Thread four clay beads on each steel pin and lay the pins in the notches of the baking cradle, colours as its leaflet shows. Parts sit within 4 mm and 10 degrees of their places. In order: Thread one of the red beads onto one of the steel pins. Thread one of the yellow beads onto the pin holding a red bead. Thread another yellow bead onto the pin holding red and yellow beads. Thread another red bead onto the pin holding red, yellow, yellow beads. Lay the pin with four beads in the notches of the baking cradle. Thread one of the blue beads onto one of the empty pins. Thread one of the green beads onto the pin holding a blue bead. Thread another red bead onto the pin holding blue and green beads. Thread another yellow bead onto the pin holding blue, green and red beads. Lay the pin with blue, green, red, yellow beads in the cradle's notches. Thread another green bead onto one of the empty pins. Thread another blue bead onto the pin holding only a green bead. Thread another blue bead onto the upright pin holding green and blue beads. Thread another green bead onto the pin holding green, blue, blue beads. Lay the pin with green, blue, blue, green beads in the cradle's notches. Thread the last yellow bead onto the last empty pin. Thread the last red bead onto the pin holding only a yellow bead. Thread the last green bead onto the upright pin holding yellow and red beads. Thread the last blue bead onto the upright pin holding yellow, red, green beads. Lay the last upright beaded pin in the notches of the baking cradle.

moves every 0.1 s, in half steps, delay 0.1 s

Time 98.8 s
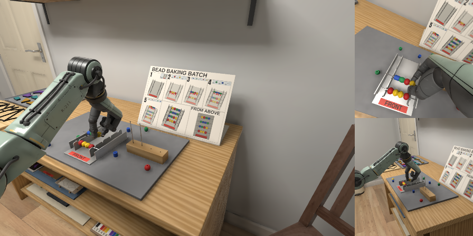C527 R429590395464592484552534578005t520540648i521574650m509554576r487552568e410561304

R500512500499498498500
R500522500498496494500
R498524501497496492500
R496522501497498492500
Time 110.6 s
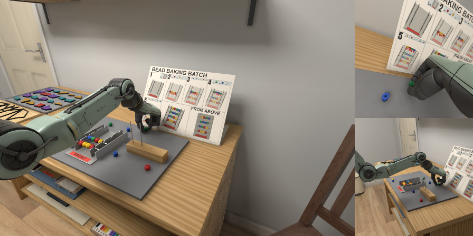C527 R468604429488598513573500568006t520539649i521575650m508553590r487549579e419553320

Rt500505500
Rt500502499i499500500
Rt500506498i500497499m500500498r500500499
R501502502t500506498i500495499m500499496r500500496
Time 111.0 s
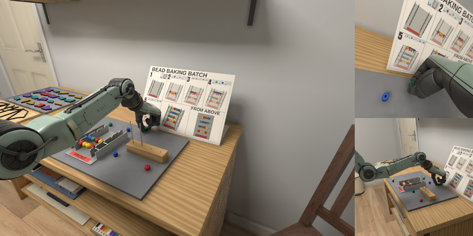C527 R468604429488598513573500568004t520540649i521573650m508553590r487549579e419553320

R501498502t500507498i501494498
R502490499m500500496r500500496
R503462491500496500500m500500496r500500497
R503434478500492500500t501504499i500497499m500500496r500500497
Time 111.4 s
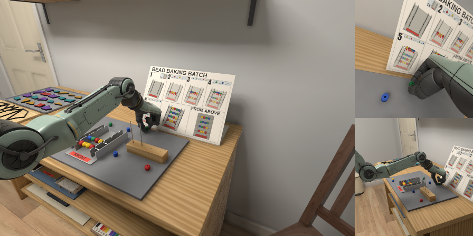C527 R468602429488598512573500568002t519542649i521573650m508552585r487549575e420553320

R507422458500488500500m500500497r500501498
R513424439500484500500
R516428427500482500500i501496499
R516432423498480501500t501505499i501495499m500500499
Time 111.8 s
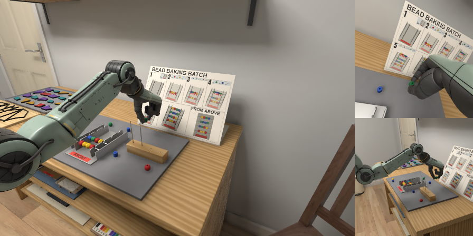C527 R470585419488598512566499575002t519542649i521573650m508553582r487550572e420555315

R517436418498480501500i501494499m500500498r500500499
R516440416499480503500
R517448412499480503500r500501498
R518456414498482501500t501506498
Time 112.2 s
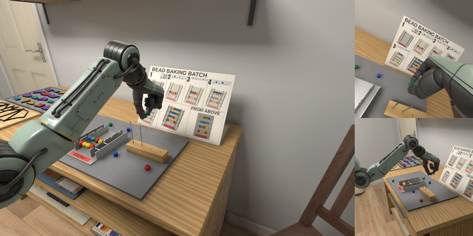C527 R473571400486598511554499584002t519541649i521572650m508553580r487550571e422558308

R516482427496486501500
R510508448497490503500
R504512473498494501500
R502504493t501505499i500496499
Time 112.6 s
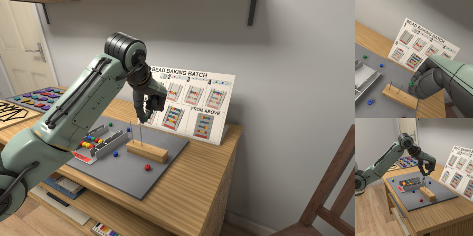C527 R476569386485598509546499589002t519541648i521572650m508553580r487551570e424559302

Rt501504499r500500501
Ri500497499m500500501r500499501
R496500501r500499502
R484502508m500500502
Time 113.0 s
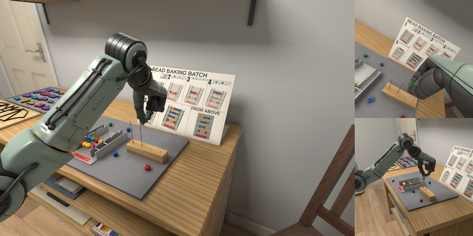C527 R476569386485599508546500589002t519541649i521573650m508553580r487550571e424559301

R473504513
R475504515
R484504510
R493508504
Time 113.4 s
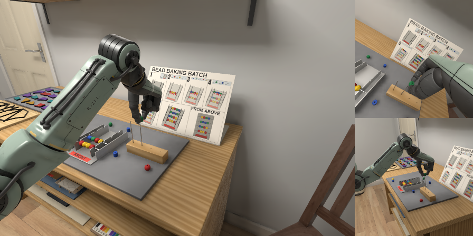C527 R471570389485599508546500589002t520542648i521573650m508553582r487550572e422560301

R498510501
R500512500
R500512500
R500508500
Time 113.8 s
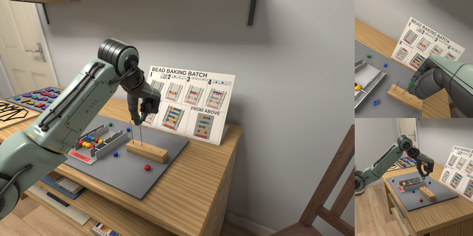C527 R471572389485599508546500589002t520542648i521573650m508553582r487550572e421560301

R500504500
hold
hold
R499544498t501502500r500500501
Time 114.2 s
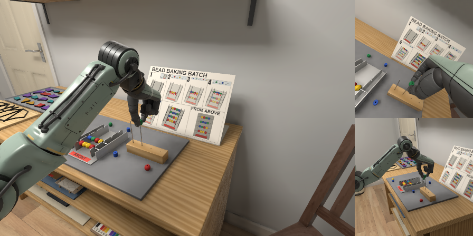C527 R471573389485599508546500589002t520542648i521573650m508553582r487550572e420560300

R501588496t500501500i500499500r500500501
R501598496t500499500i500501500r500500499
R501588496r500500499
R499554496t500499500i500501500
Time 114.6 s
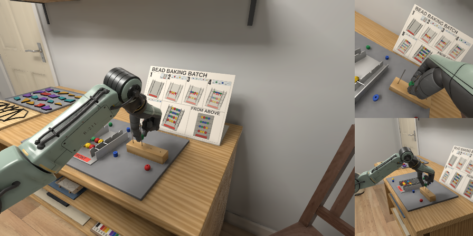C527 R471590388485599508545500589004t520540649i521574650m508553582r487550572e416562295

Rt500499500i500501500
Rt500497500i499503500
R500500500500500500500t500493500i499507500m500500502r500499503
Rt500493500i499505500m500499504r500499505
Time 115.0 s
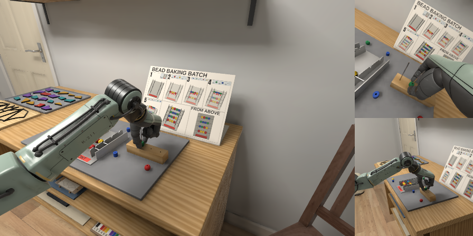C527 R471594388485599508546500589007t519538649i521576650m508553582r487550572e414563293

Rm500499504r500499506
Ri500501500m500499504
R499496498m500500503r500500503
R503476497t500499500
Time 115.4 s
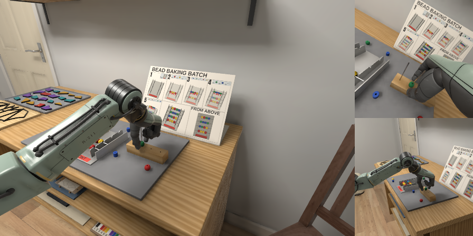C527 R471594388485599508546500589015t519532649i520580650m508551587r487548578e414563293

R506452498m500501502
R508426497
R503408497
R479406505
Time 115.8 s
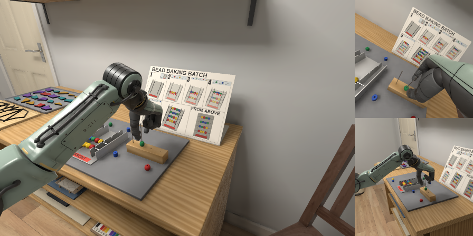C527 R472582387485599508546499589016t519532649i520581650m508552589r487549579e417562296

R449418517
R422442524
R406466527
R397486526
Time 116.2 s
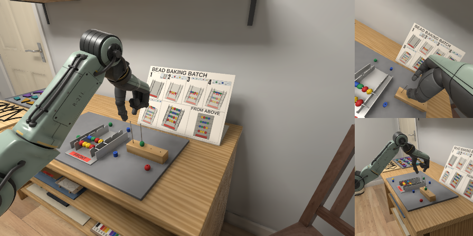C527 R459566391485599508546499589016t519532649i520581650m508552589r487549579e418561301

R394498525
R395508520
R396514518
R398520517
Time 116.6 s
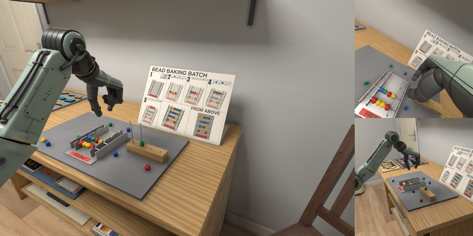C527 R436566396486599508546500589016t519532649i520581650m508552589r487549579e410562300

R398524515
R396528512
R400532510
R401536508
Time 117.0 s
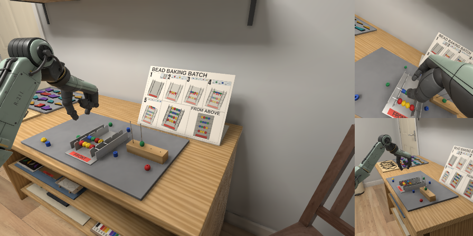C527 R413572399486599508546500589016t519532649i520581650m508552589r487549579e402564296

R401538506
R404544503
R407550499
R413558498
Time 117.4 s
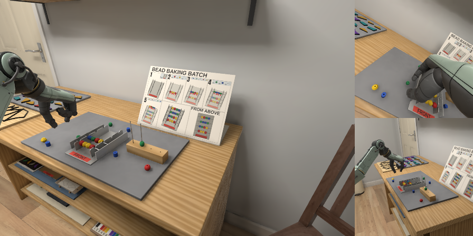C527 R391581400486599508546500589016t519532649i520581650m508552589r487549579e398564291

R423566496
R446566497
R472556497
R489534497
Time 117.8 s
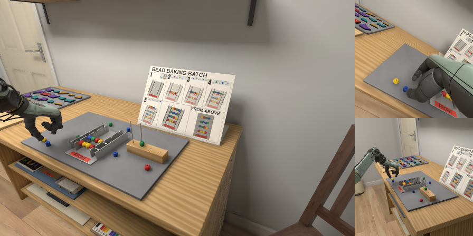C527 R376595400486599508546500589016t519532649i520581650m508552589r487549579e396565287

hold
R502500499501500502500
hold
R500502500t500502500i500497500
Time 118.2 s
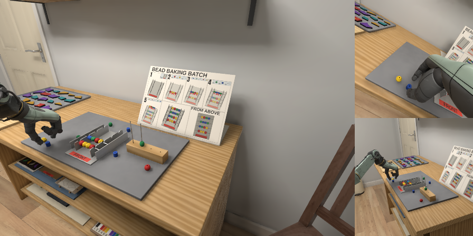C527 R375598399485599508546500589016t519532649i520581650m508552589r487549579e397565286

R500518500t500505500i500494500
R497534499t500505500
R499528498t500505500i501494500
R500512500t500504500i501494500
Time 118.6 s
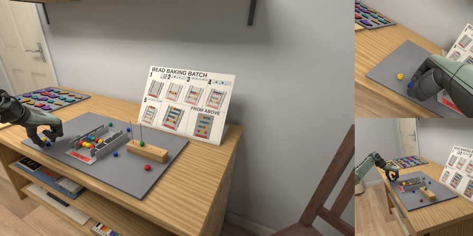C527 R375603399485599508546500589009t519536649i521576650m508552589r487549579e397565285

Rt500504500i501494500
Rt500505500i500494500
Rt500505500
Rt501504499i501496499
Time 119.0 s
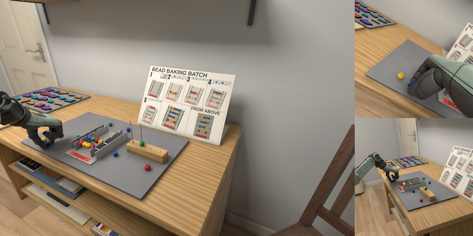C527 R375604399485598508546500589004t519539649i521570651m508552589r487549579e397565285

Rt501506497i501493497m500500496r500500497
Rr500500496
Rt500508498i501492498
Rt500507499i501494499m500500496r500500497
Rr500501497
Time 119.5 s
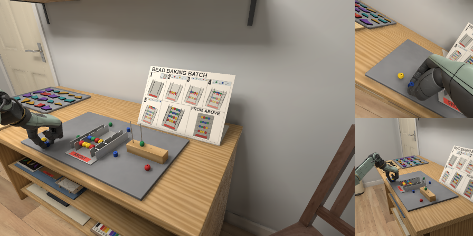C527 R375604399485598508546500589003t520539648i522569650m508552586r487549576e397565285

R500498500
R504490499
R520472497
R542456494
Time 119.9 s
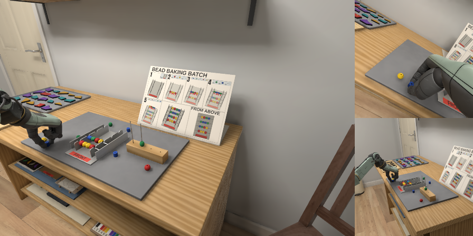C527 R375603399485598508546500589002t519540649i522569651m508553583r487550573e397565285

R565450493
R583452489
R587456488
R589456489
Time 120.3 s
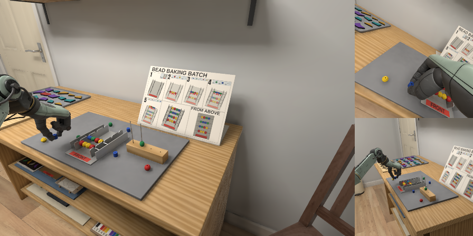C527 R389592397484598508546500589002t519540649i522569651m508553582r487550573e398565283

R589456489
R589456489t501507499i501492498m500500499
R589458489t501508498m500500498r500500499
R589460489i501491497r500501498
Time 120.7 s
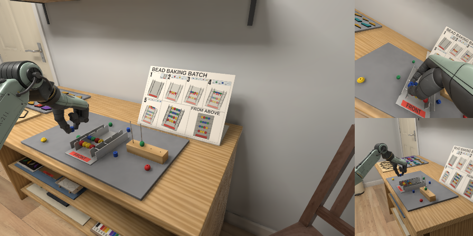C527 R409582395484598508545500589002t519540649i522569651m508553582r487550573e400565284

R589460489m500501498
R591462489
R591462489i501492498r500500499
R591462489
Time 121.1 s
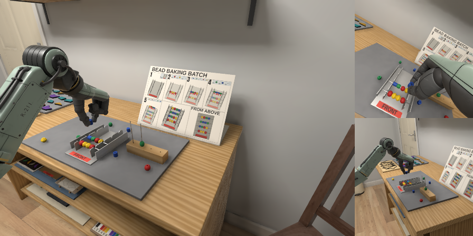C527 R429574392484598508545500589003t519539649i522568651m508553580r487551571e404564290

R593466488
R595468487
R593472488
R595478489
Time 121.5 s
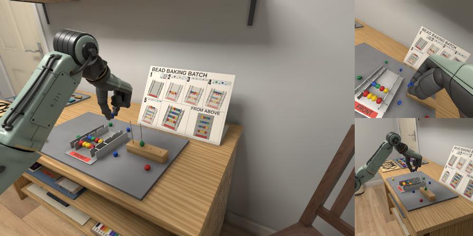C527 R450566389484598508545500589003t519540649i521569651m508554580r487550570e413562298

R597490488
R591504489
R564524491
R536538494
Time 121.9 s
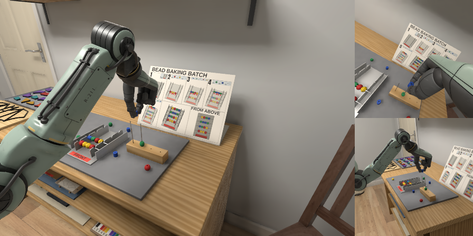C527 R471563387484598508545500589003t519540649i521569651m508554580r487550570e424559303

R514526497
R502508499
Ri501493498
Rt502506499i501494498r500500501
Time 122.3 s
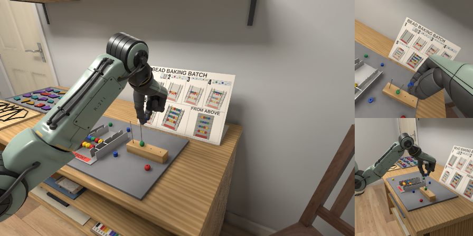C527 R476569386484598508545500589003t519540649i521569651m508554580r487550570e424559301

R496500501m500499501
R488502508m500499502r500499502
R479502513
R481504513
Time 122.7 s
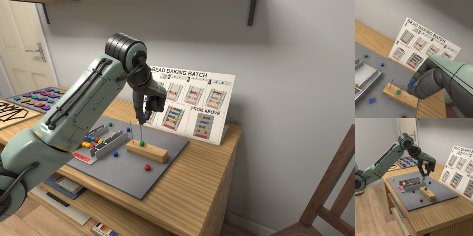C527 R475569387484598508546500589003t520539649i521569651m508553581r487550571e424559301

R488506508
R493508504
R498510501
R500512500
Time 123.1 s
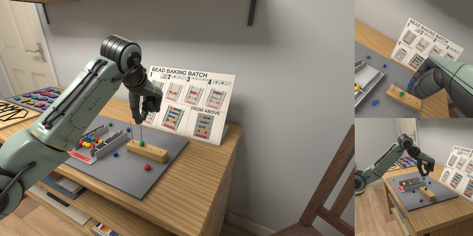C527 R472570389484598508546500589003t520539649i521569651m508553582r487549572e422560301

R500512500
R500508500
hold
Rt500506498
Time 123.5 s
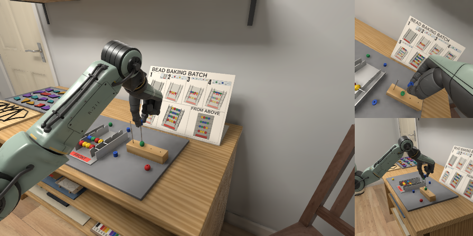C527 R472573389484598508546500589003t520539649i521569651m508553582r487549572e421560300

hold
R500502500t500505499
R498528501t500502500i500498500
R498562501t501500500i500501500
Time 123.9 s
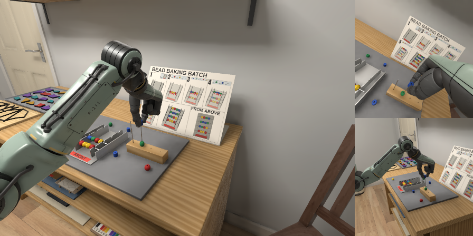C527 R472573389484598508546500589003t520539649i521569651m508553582r487549572e421560300

R497576499t501500500
R498572501t500499500
R498548501t500499500i500501500
Rt500497500i500502500
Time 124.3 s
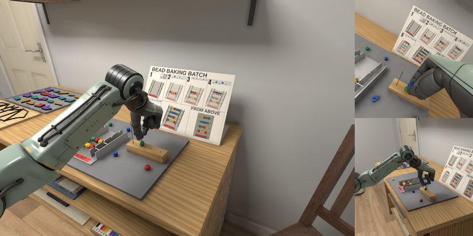C527 R472588389484598508545501589005t520538649i521570651m508553582r487549572e417562296

R499502498t500494499i499507499m500500502r500500502
Rt500493499i499510499m500500503r500499504
Rt500496499i499508499r500499505
Rt499499500m500500503r500499505
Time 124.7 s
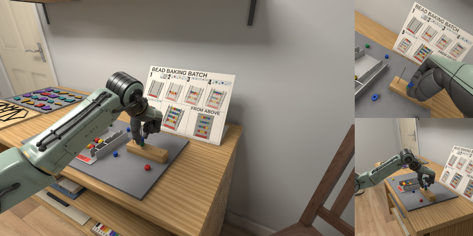C527 R472590389484598508546500589013t520533649i521576650m508553583r487549574e416562295

R500498500
R508486499500498500500i500501500m500500503
R518472498500494500500m499500503
R538474519500488500500
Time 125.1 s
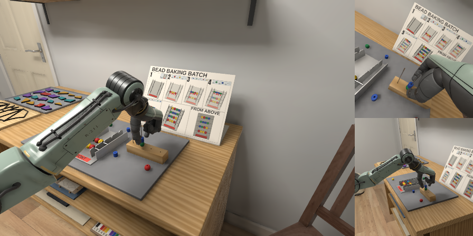C527 R472589389485598508545500589016t519531649i520580650m508552586r487548579e417562296

R557488551500480500500m500500502
R541504579500472500500
R511514595500468500500m500500501
R477520596500466500500
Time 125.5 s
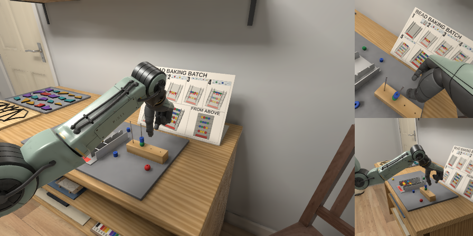C527 R482586398483598505531500595016t519532649i521581650m508552589r487548579e429556307

R453522592501466497500
R434524579501466497500
R421524566502466499500
R410524553503468501500
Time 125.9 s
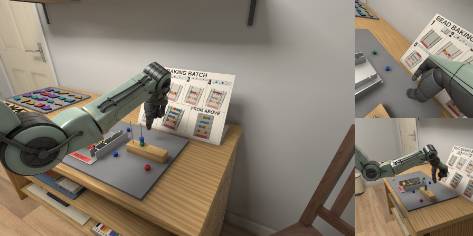C527 R473591418483598500505501600016t519532649i521581650m508552590r487548579e434549321

R405524542502470499500
R415524530502476499500
R430522519503482501500
R458514508503490501500
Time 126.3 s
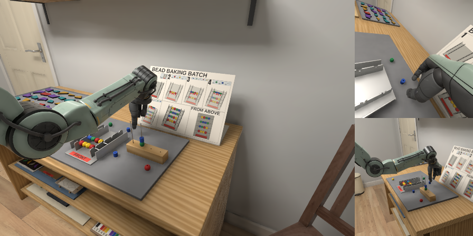C527 R453596428483599496482501598016t519532649i521581650m508552590r487548579e430547328

hold
R500500500500500500500
hold
R500502500t500501500
